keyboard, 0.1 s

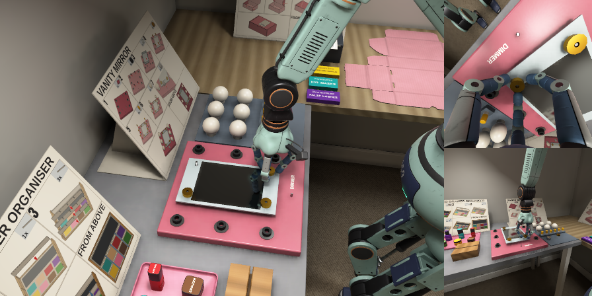R 124 786 757, 0 100 0, -98 0 -18, 33, tips 0 -24 146, 21 12 146, -21 12 146. Base. Camera 841, 0 68 73, 100 -1 0

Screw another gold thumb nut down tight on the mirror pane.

> q12
